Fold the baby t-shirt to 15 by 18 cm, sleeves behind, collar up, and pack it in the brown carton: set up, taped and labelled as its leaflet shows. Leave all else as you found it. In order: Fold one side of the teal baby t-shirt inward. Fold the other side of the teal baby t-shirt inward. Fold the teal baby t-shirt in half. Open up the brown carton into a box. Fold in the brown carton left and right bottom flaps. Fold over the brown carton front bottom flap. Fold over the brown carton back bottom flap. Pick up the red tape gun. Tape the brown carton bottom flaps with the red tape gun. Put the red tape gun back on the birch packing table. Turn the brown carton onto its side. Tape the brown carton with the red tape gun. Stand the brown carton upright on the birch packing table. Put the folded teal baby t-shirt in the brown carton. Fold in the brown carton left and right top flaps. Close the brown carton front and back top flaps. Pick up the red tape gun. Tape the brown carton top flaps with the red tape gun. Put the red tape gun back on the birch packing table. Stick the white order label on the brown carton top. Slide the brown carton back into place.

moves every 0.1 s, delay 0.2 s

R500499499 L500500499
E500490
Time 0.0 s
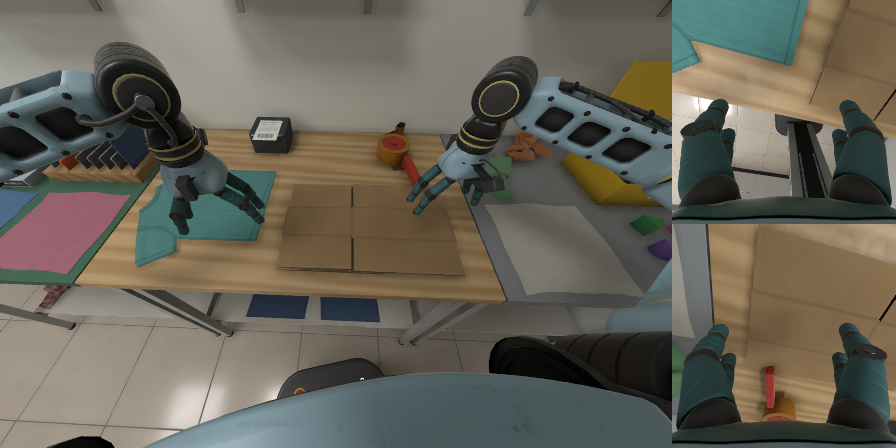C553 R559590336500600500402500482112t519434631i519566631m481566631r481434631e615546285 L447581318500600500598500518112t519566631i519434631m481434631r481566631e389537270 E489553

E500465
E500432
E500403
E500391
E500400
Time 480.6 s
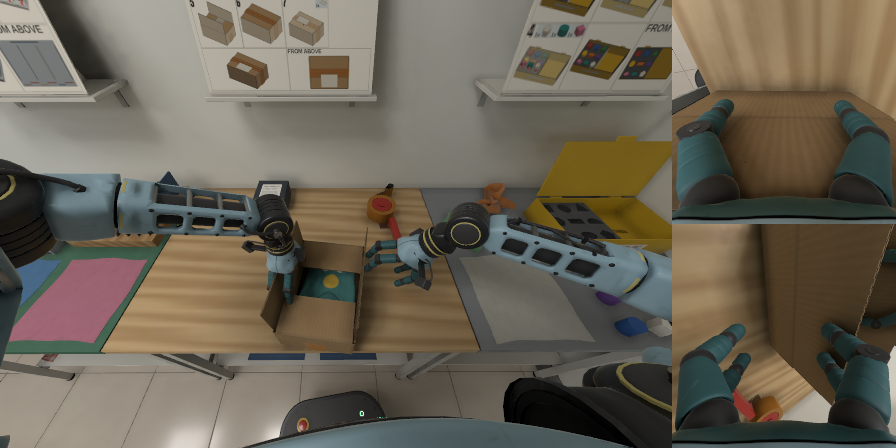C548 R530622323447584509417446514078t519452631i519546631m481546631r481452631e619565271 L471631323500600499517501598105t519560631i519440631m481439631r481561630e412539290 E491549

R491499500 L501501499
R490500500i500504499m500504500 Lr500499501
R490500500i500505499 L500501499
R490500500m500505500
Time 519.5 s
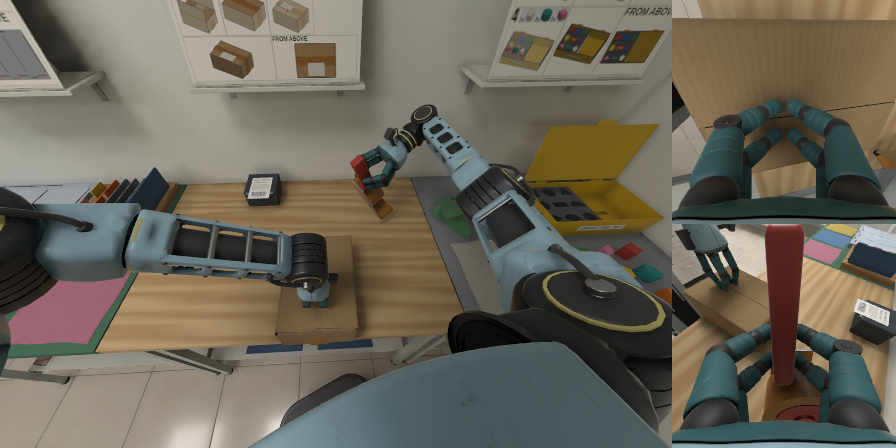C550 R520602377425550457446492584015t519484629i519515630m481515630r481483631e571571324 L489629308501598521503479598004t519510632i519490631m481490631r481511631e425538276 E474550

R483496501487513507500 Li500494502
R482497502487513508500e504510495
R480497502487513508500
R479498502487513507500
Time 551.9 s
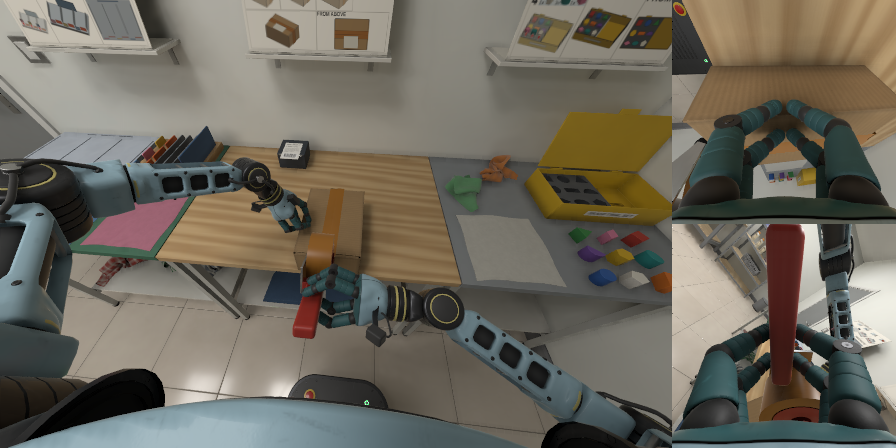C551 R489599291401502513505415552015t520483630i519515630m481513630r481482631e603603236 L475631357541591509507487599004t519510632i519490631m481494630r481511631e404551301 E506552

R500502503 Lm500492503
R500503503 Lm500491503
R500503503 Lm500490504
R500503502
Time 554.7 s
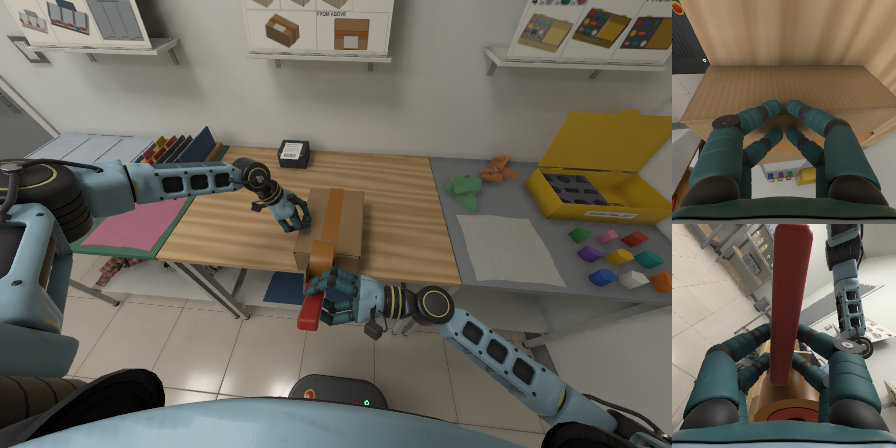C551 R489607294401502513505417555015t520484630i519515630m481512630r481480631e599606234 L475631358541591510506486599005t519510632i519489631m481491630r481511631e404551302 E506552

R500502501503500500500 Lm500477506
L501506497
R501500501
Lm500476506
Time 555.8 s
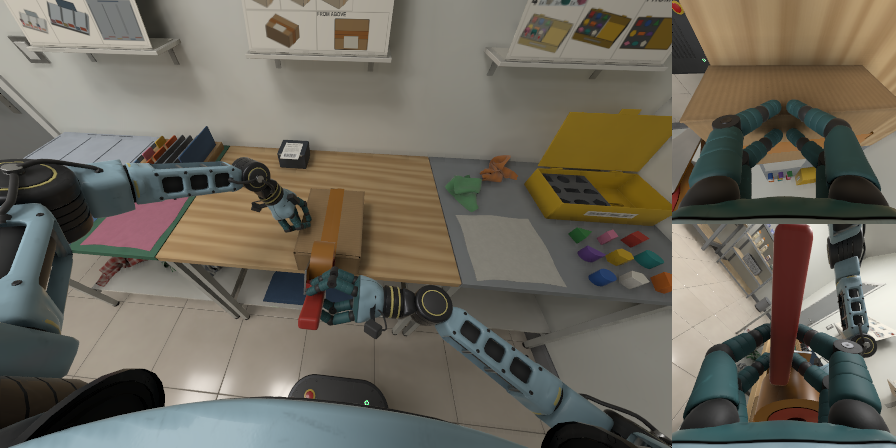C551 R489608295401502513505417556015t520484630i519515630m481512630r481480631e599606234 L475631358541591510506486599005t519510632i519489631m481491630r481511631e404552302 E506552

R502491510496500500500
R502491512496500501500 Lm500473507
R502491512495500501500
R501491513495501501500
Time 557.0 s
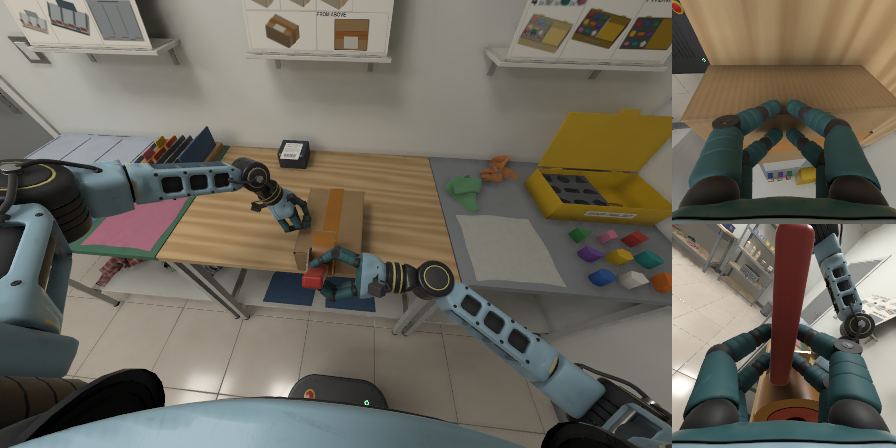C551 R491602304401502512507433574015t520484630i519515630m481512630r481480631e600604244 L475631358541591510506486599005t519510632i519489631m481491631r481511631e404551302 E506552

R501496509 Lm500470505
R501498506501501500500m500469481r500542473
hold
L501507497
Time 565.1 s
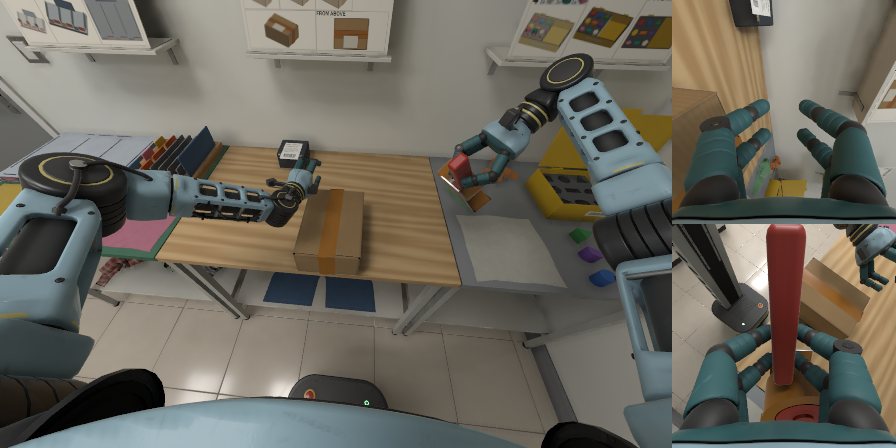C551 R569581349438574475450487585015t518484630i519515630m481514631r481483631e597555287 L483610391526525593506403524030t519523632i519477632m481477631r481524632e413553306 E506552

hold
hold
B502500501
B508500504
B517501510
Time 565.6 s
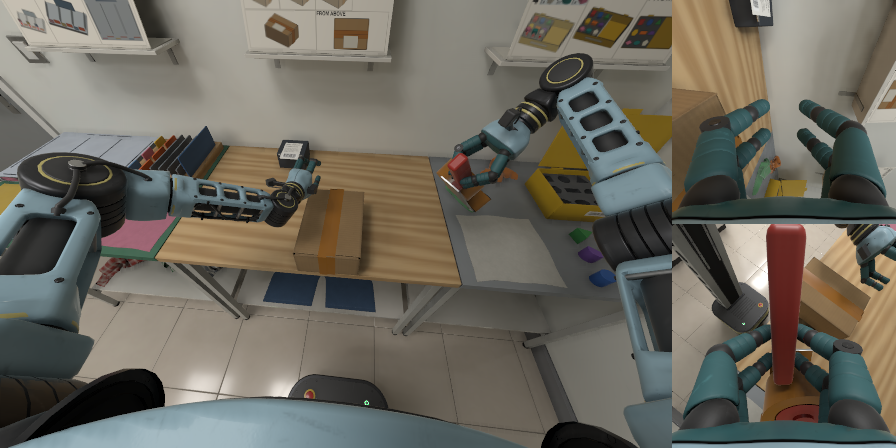C551 R569581349439575475449488585015t518484630i519515630m481514631r481483631e597555287 L482610391526525593506403524030t519523632i519477632m481477631r481524632e413553306 E506552

B528502516
L499502503500500500500 B537503520
Rt500522490i501464477m501464476 B544504524
B548504526
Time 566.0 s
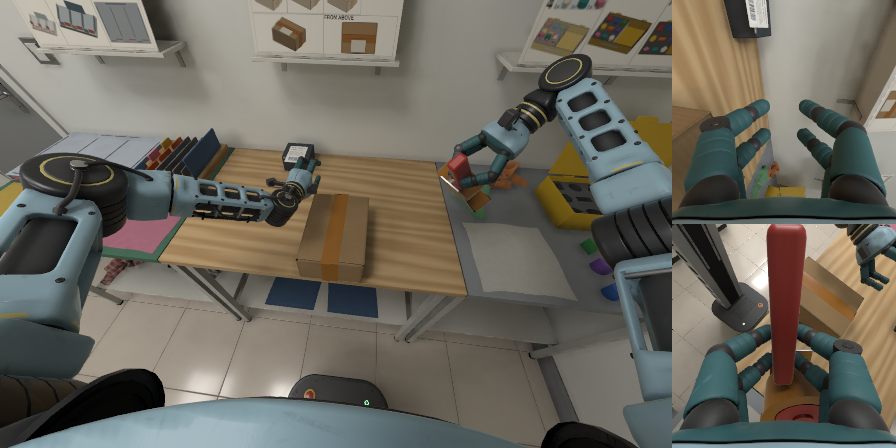C551 R569581350438575475450487585015t518484630i519515630m481514631r481483631e597555287 L482609392526525593507403524030t519523632i519477632m481477631r481524632e414554306 E506552

B549504528
B548504527
B544504525
B539503521
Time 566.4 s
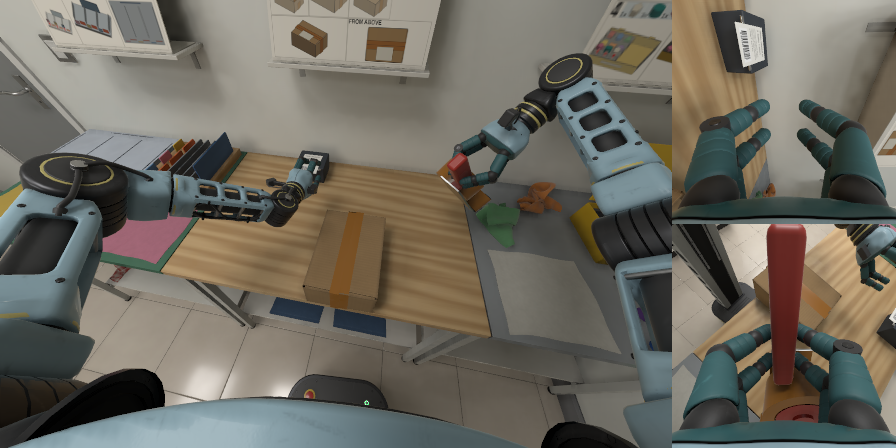C551 R569581349439575474449488585015t519484630i519515630m481514631r481483631e597555283 L482610391526525593507403524030t519523632i519477632m481477631r481524632e414553304 E506552

B531502517
B522501512
R500497495 B511501507
hold
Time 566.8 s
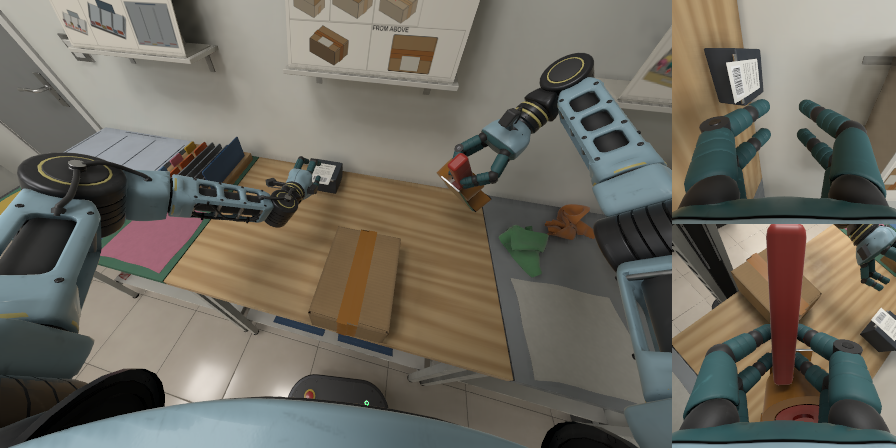C552 R569581348439575474449488585015t519484630i519515630m481514631r481483631e598555284 L482610390526525593507403524030t519523632i519477632m481477631r481524632e414553303 E506552

hold
hold
hold
hold
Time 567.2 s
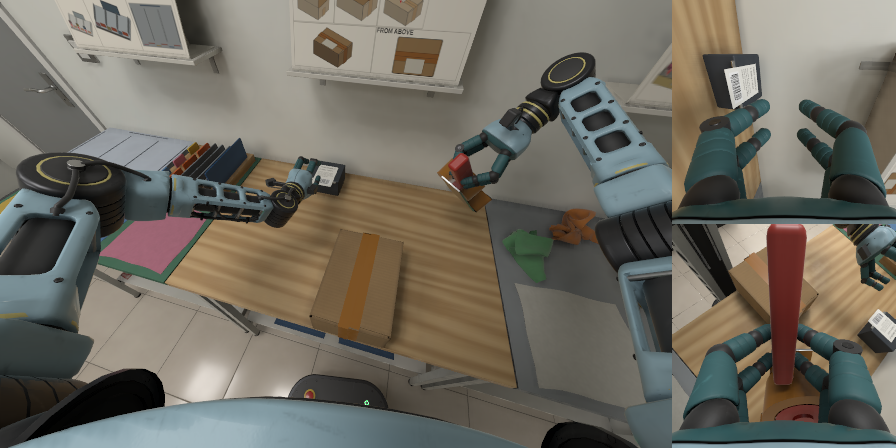C551 R570581349439575475449487585015t519484630i519515630m481514631r481483631e598555287 L482609391526524593507403523030t519523632i519477632m481477631r481524632e413553306 E506552

hold
L499499498
hold
hold
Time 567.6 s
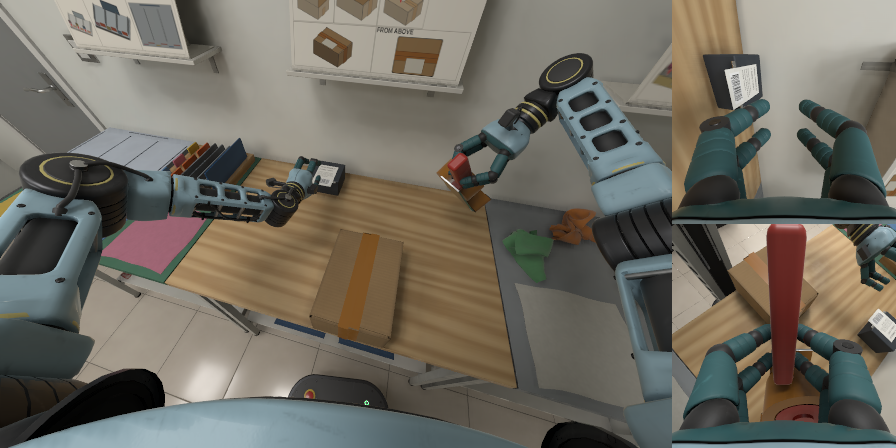C551 R569581349439575474449488585015t519484630i519515630m481514631r481483631e597555287 L482610391526525593507403524030t519523632i519477632m481477631r481524632e414553305 E506552

hold
hold
R499499498 L499500499
R499504498e497504502 L499505498e501507501
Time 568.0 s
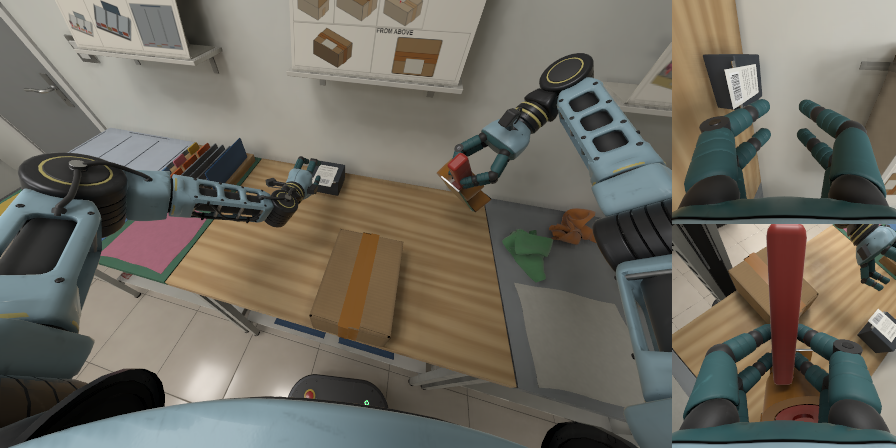C551 R569581349439575475449488585015t519484630i519515630m481514631r481483631e597555287 L482610391526525593507403524030t519523632i519477632m481477631r481524632e413553306 E506552

R499512497e497512503 L499512498e501515501
R499522498e497519502 L499522498e503522501
R499523498e498521501 L499524499e503524502
R499524498e498522502 L500525499e503526502
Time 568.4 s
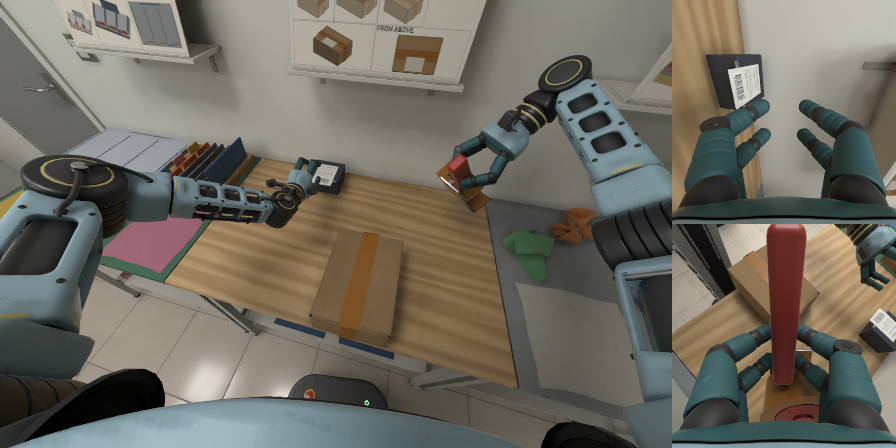C551 R569582349439575475449488585015t519484630i519515630m481514631r481483631e597555287 L482611391526525593507403524030t519523632i519477632m481477631r481524632e413553306 E506552

R500520498e498520502 L500521499e502523501
R500518497e498519503 L499519498e501522501
R499519498m500464475e497519502 L499520498e501522501
R499518498e497519502 L499520499e501522501
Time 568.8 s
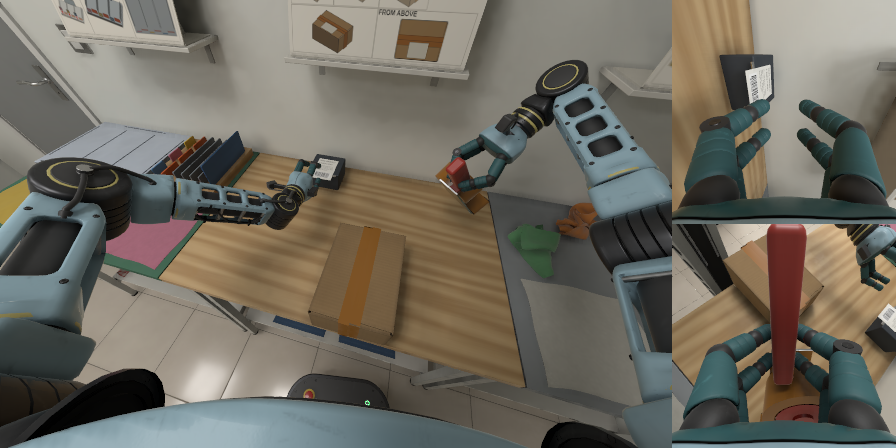C551 R569583349439575474449488585015t519484630i519515630m481514631r481483631e597556287 L482612391526525593507403524030t519523632i519477632m481477631r481524632e414554306 E506552

R499520498e497520503 L499521499e502523502
R499519498e498519503 L499520499e502522502
R499519498e498520503 L500520499e501523501
R499514498e497518503 L500515499e500520501
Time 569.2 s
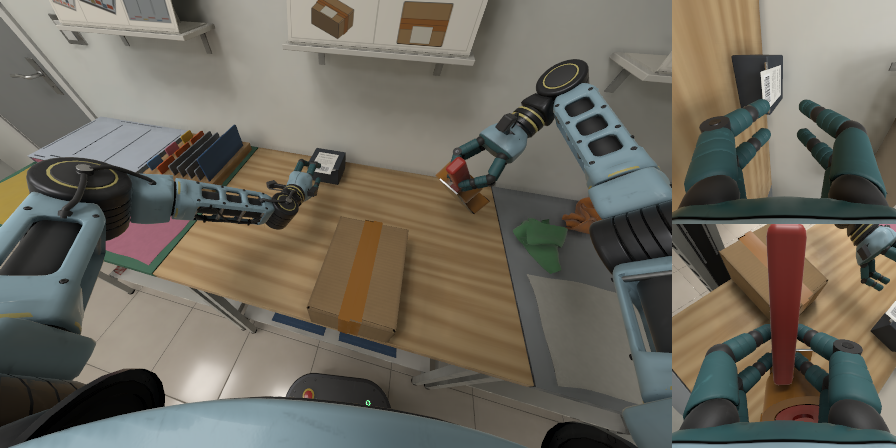C551 R569583349439575474449488585015t519484630i519515630m481514631r481483631e597555287 L482612391526525593507403524030t519523632i519477632m481477631r481524632e414554306 E506552

Le500511500
hold
L499500498
hold
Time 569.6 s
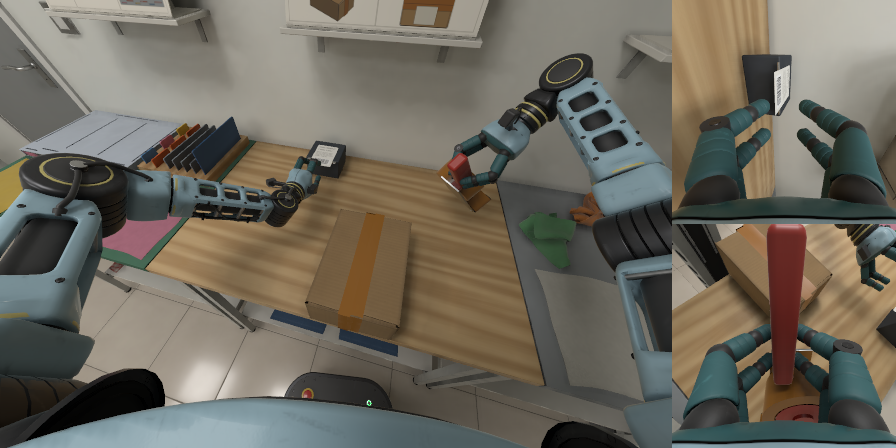C551 R569581349439575474449488585015t519484630i519515630m481514631r481483631e597555287 L482610391526525593507403524030t519523632i519477632m481477631r481524632e413553306 E506552

R500499498
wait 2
E489491
E469476
E453464
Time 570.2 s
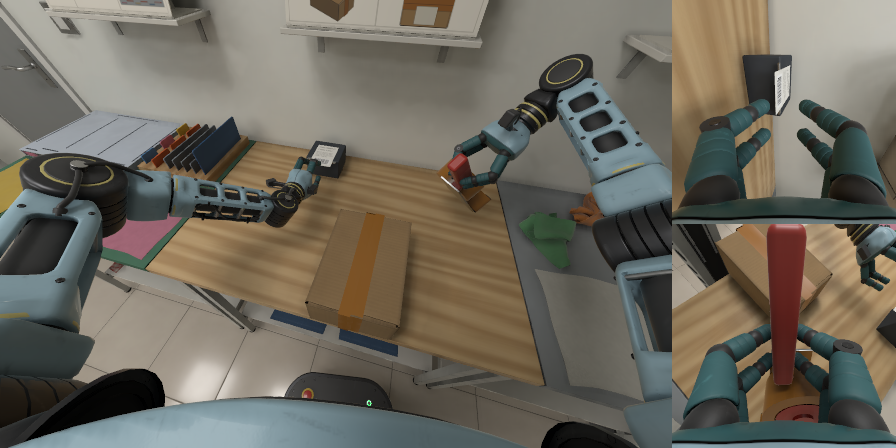C551 R569581349439575475449488585015t519484630i519515630m481514631r481483631e597555287 L482610391526525593507403524030t519523632i519477632m481477631r481524632e414553306 E506552

E454465
hold
hold
hold
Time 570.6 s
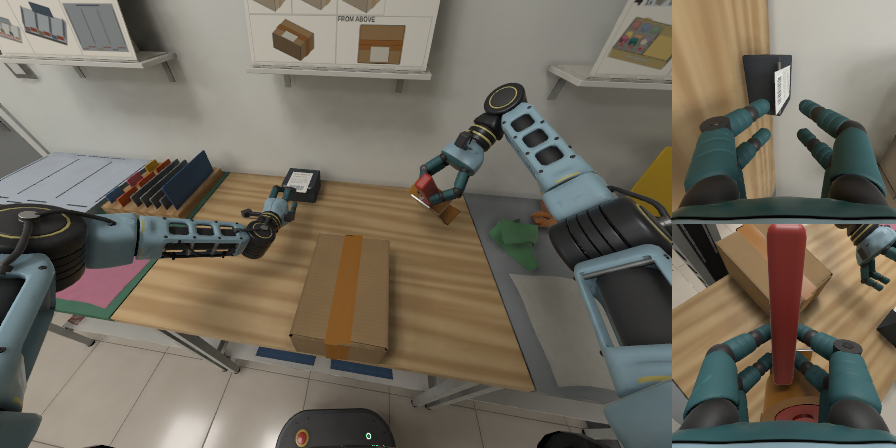C545 R552583356443575466438488577015t519484630i519515630m481514631r481483631e588557299 L460612385513525596503403524030t519523632i519477632m481477631r481524632e404555291 E497545

hold
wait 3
R500499498502499499500 L499500499
R501499498503498498500t500521491m500464474 L499500500
R502500499504496498500 L499501501501500500500
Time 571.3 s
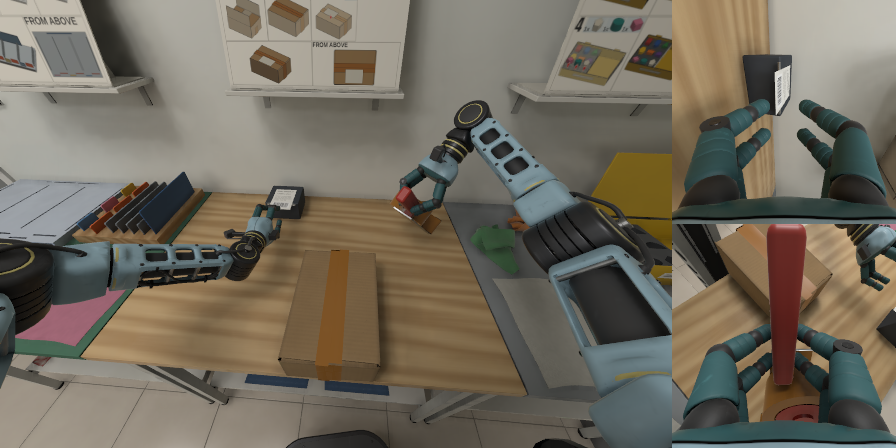C543 R546584358445575463434488574015t519484630i519515630m481514631r481483631e585558303 L452613383507525597502403525030t519523632i519477632m481477631r481524632e401556285 E494543

R503500499505495497500 L499501502
R503501499505495497500 L499502502
R503501499506495497500 L499502502501500500500
R504502499506494496500 L500502503
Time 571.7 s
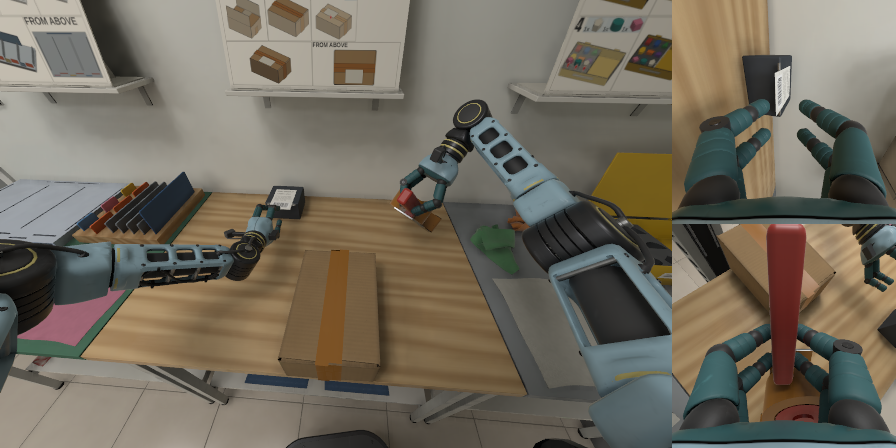C543 R546585358447577463431487571015t519484630i519515630m481514631r481483631e584557304 L451613383507524597502403524030t519523632i519477632m481477631r481524632e401557286 E494543

R504503500507493496500 L499502503502500500500
R505504500507492496500 L499502504
R505505501508492496500 L499503504502500500500
R505506501508492495500 L499503504
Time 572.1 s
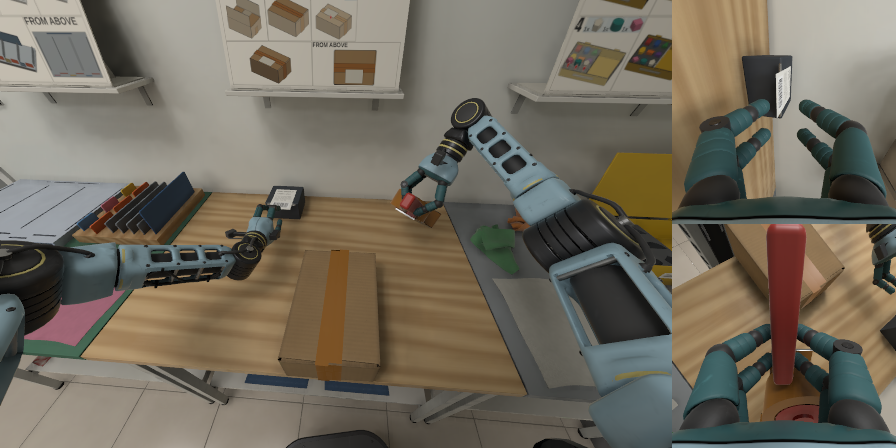C543 R548586359452580464426485566015t519484630i519515630m481514631r481483631e584557304 L451614385508523597502403523030t519523632i519477632m481477631r481524632e402558286 E494543

R506507501508491495500 L499503504502500499500
R506508501509491495500 L499503505
R507510502509490495500 L499504506502500500500
R507511503510490494500 L500504506502500500500
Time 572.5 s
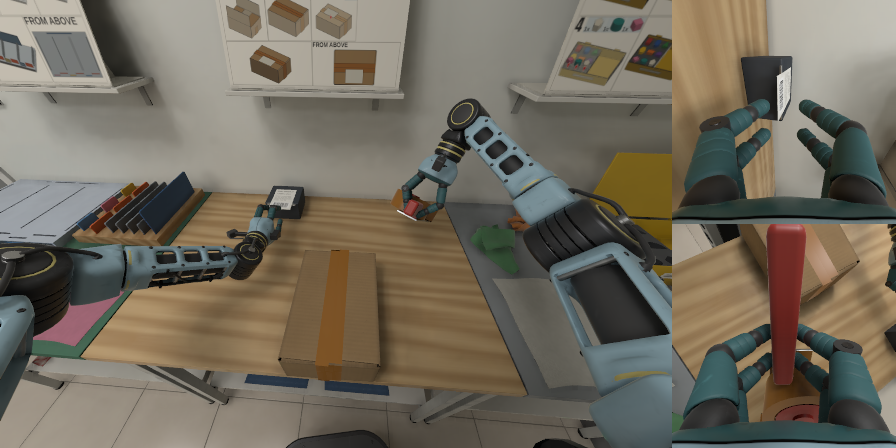C543 R550588360460585467420484557015t519484630i519515630m481514631r481483631e584557303 L451615386508521597502402521030t519523632i519477632m481477631r481524632e403560287 E494543

R507512503510489494500 L499504506502500500500
R507513504511489494500 L499503506502500500500
R507513504510489494500 L500503506502500500500
R508514504510489494500 L500503506502500500500
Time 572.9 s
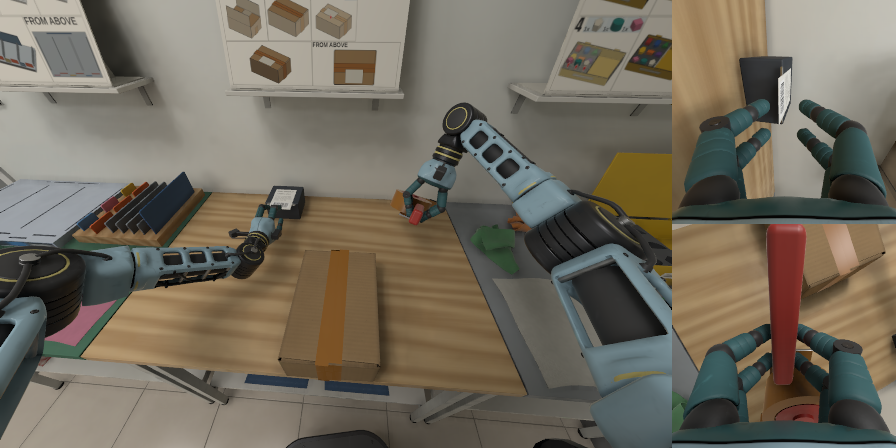C543 R552593361468590471413484546015t519484630i519515630m481514631r481483631e585557303 L451617389508519598501402519030t519523632i519477632m481477631r481524632e405562288 E494543

R508514504510489494500 L500503506502500500500
R508515504511489494500 L500503506503500500500
R508516505511489494500 L500503506
R509517506511489494500e506502498 L500502506502500499500
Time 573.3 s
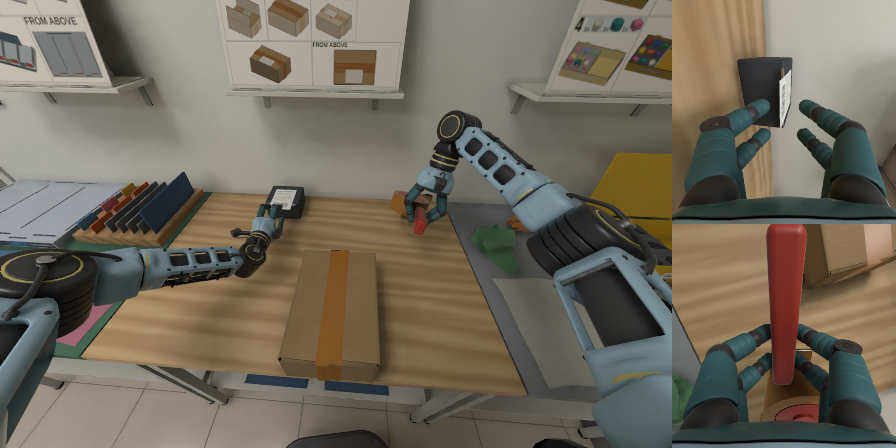C543 R555598363478595477407486533015t519484630i519515630m481514631r481483631e587559302 L451618391508517598502402517030t519523632i519477632m481477631r481524632e407564288 E494543

R510518507510489495500 L500502507502500499500
R511520508510489495500 L500502507
R511522508510489495500 L500503507502500500500
R511524509511490494500 L499502507
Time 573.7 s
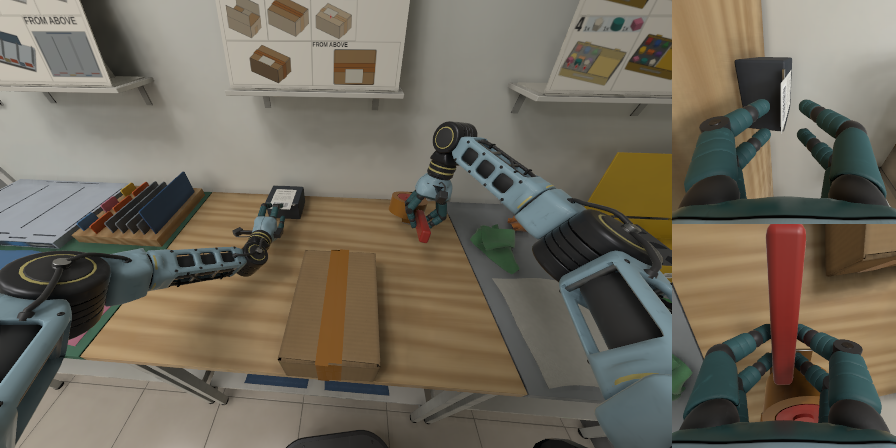C543 R558604366486598485403489520015t519484630i519515630m481514631r481483631e589560301 L451619394508515599501401515030t519523632i519477632m481477631r481524632e409566289 E494543

R510524509511490494500 L500502507502500500500
R508524508510490495500 L500501506502500500500
R506523508509490495500i501465478m500463473 L500501506
R504522507509491496500 L500500505
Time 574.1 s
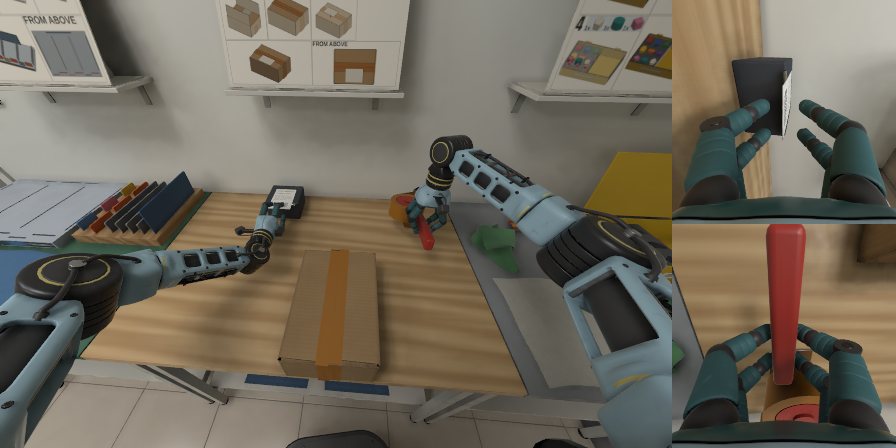C543 R562612369494600493400494507015t519484630i519515630m481514631r481483631e591562300 L452620397508513599501401513030t519523632i519477632m481477631r481524632e412568290 E494543

R502521506508492496500 L500500505501500500500
R501520505 L500499505
R501519504 L500499504
R500517503 L500499504501500500500
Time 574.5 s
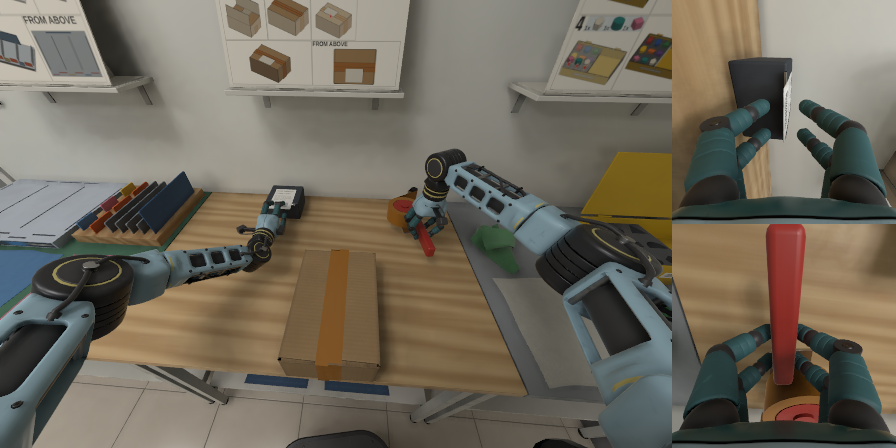C543 R564620372499600501400499496015t519484630i519515630m481514631r481483631e591565299 L452620399508512599501401512030t519523632i519477632m481477631r481524632e414570291 E494543

R500516503 L500500503
R500515502502500500500 L499499503
R500513502 L500499503
R499511501
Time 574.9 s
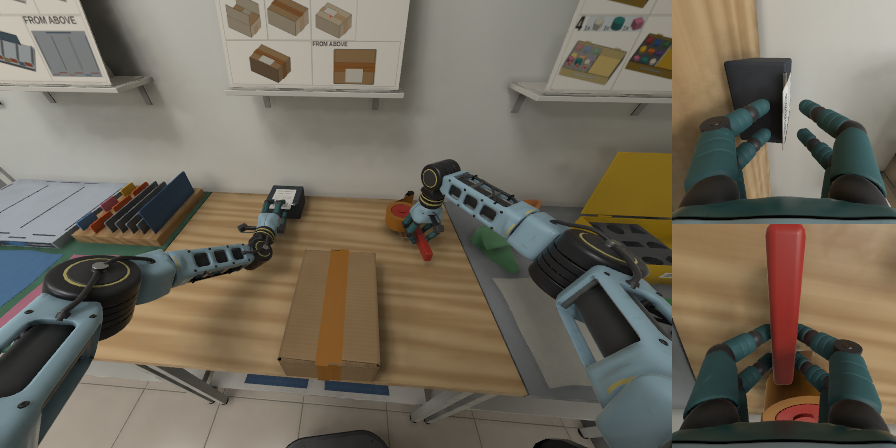C543 R564627374500600503400500494015t519484630i519515630m481514631r481483631e590568299 L452621401508511599501401511030t519523632i519477632m481477631r481524632e416571291 E494543

R499510501 L500499501
hold
L499499500
hold
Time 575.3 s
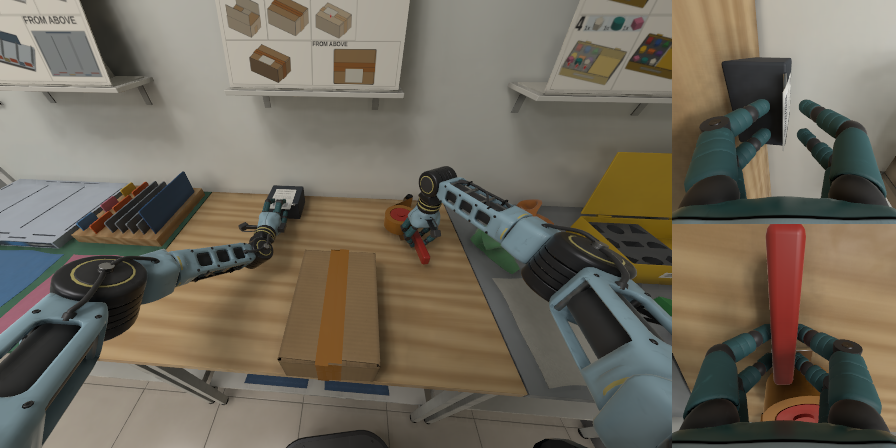C543 R564632375500600504400501494015t519484630i519515630m481514631r481483631e588569300 L452621402508511599501401511030t519523632i519477632m481477631r481524632e418571291 E494543

hold
hold
R500500499500500501500t499516494i501472485m501471482r501532482 Lt500494500i500506500m500506500r500494500
Rt500506498i500490496m500489495r500512495 L499499499
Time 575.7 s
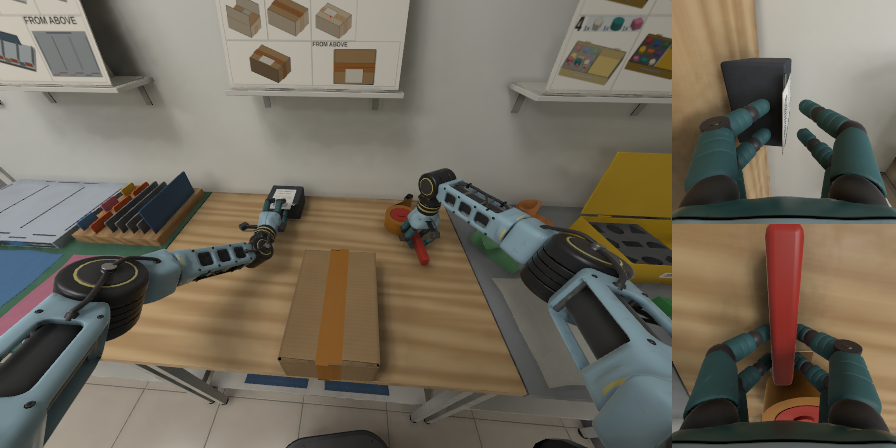C543 R564633375500600504400500494015t519484630i519515630m481514631r481483631e588570300 L452621403508511599501401511030t519523632i519477632m481477631r481524632e418572292 E494543

R499500499t500499500i500501500m500501500r500499500 L499499500t500494500i500506500m500506500r500494500
R499500498t500497500i500503500m500503500r500497500 Lt500494500i500507500m500506500r500494500
Rt500495500i500505500m500505500r500495500 L500499500t500494500i500507500m500506500r500494500
Rt500488500i500512500m500514500r500489500 Lt500494500i500506500m500506500r500494500
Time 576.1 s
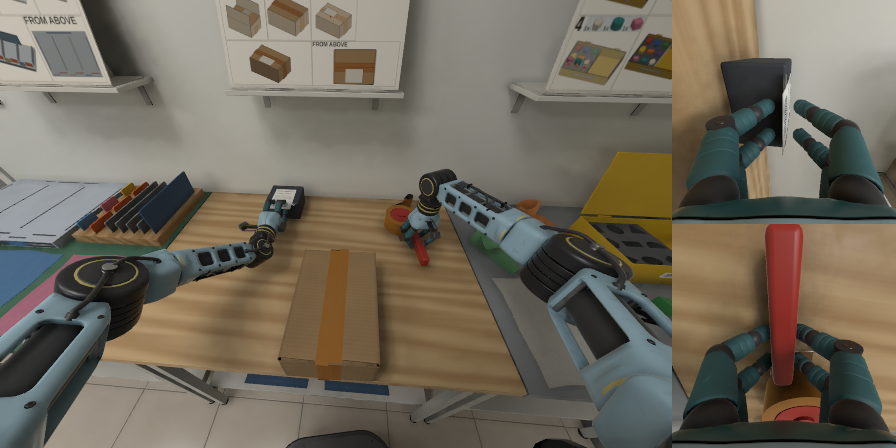C543 R565633375499600504400500494019t519482630i519517631m481516631r481481631e588570300 L452621403508511599501401511018t519517632i519483632m481482631r481518632e418572292 E494543

Rt500490500 Lt500494500i500507500m500506500r500494500
Rt500494500m500509500r500494500 Lt500494500i500507500m500506500r500494500
Rm500503500 Lt500494499i500506499m500506499r500494499
Lm500506499r500494499
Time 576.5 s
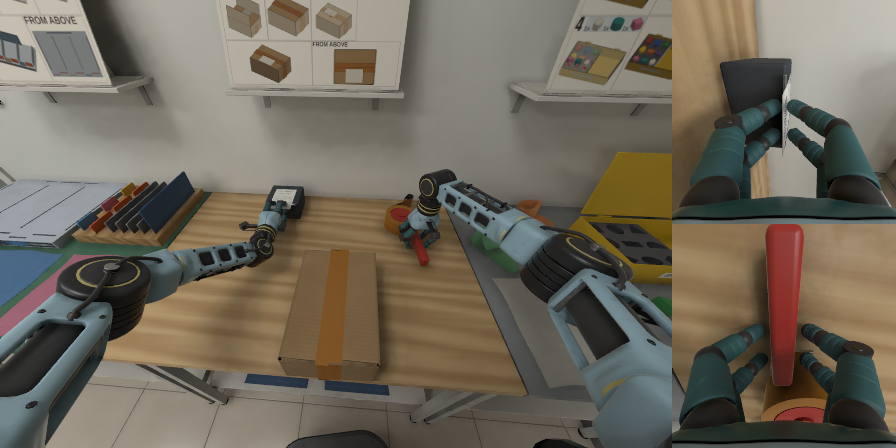C543 R565633375499600504400500494040t519471630i519527631m481528631r481472631e588570300 L452621404508511599501401511003t519510632i519491632m481489631r481511632e419572292 E494543

Lt500495498i500507497m500505498r500494498
Lt500490495i500515492m500512493r500487493
Lt500485492i500522487m500519489r500480489
Lt500485492i500522487m500520489r500480488
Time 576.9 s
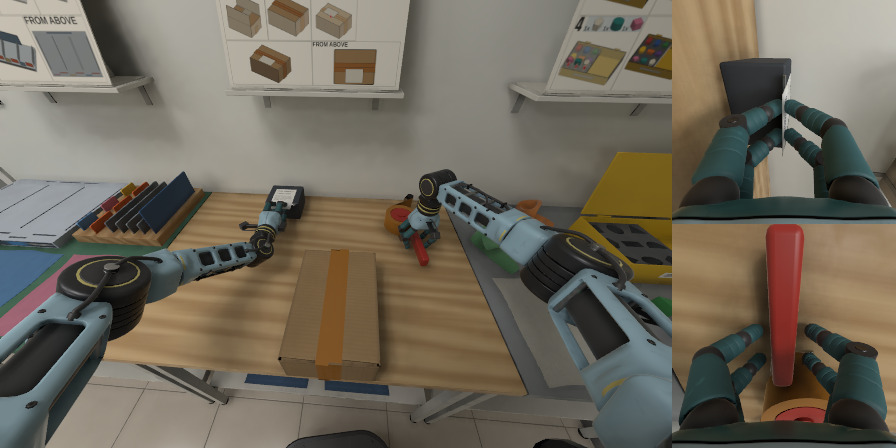C543 R565633375499600504400500494042t519471630i519529631m481529631r481471631e588570300 L452621404508511599501401511000t519507632i519494632m481493631r481507631e419572292 E494543

Lm500519489
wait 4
R499498499
hold
R498498498
hold
hold
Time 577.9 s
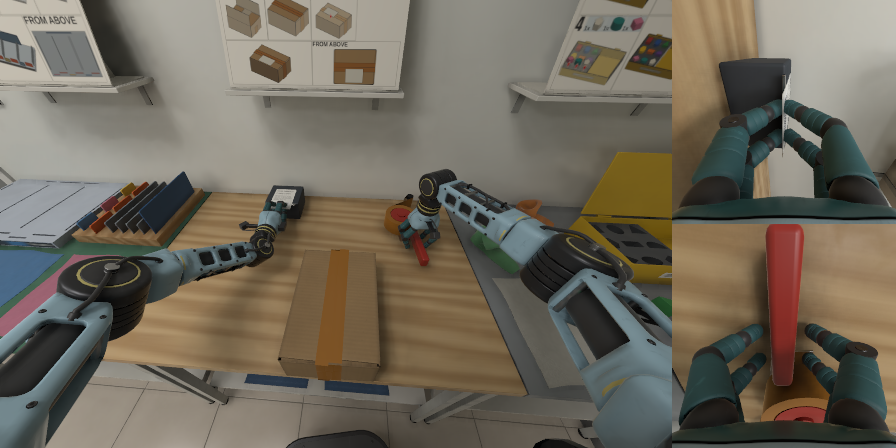C543 R564633375499600504400500494042t519471630i519529631m481529631r481471631e588570300 L452621404508511599501401510000t519506631i519495631m481495630r481506630e419572292 E494543

hold
hold
R500497499 L499499496
R500495498 L499499495
R500493498 L499499494
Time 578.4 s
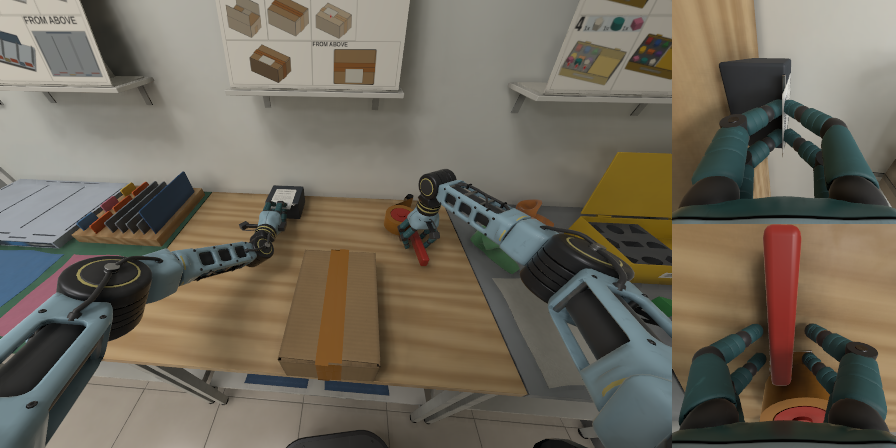C543 R564633375499600504400500494042t519471630i519529631m481529631r481471631e588570300 L452621404508511599501401510000t519506631i519495631m481495630r481506630e419572292 E494543

R499492497 L499499492
R499491497 L499499491
R499491496 L499499490
R499490496 L499498490
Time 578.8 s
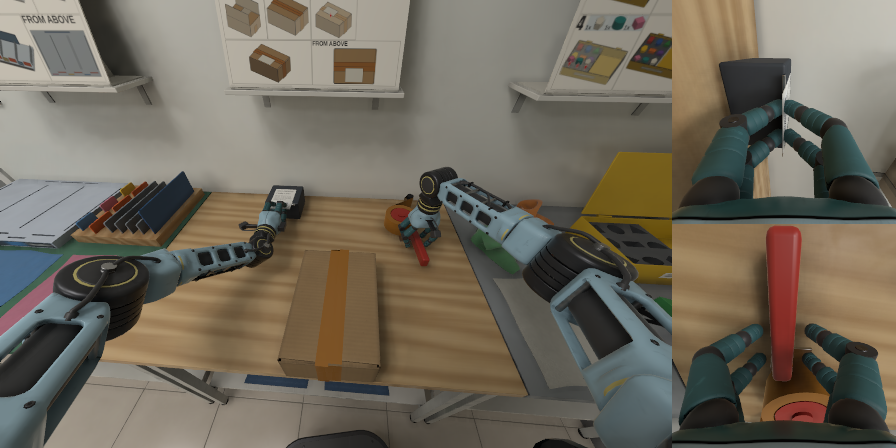C543 R564632375499600504400500494042t519471630i519529631m481529631r481471631e589569299 L452621403508511599501401511000t519506631i519495631m481495630r481506630e418572291 E494543

R499492498 L499498494
R500492499 L499499495
R500492499 L499499495
R500492498 L499498494
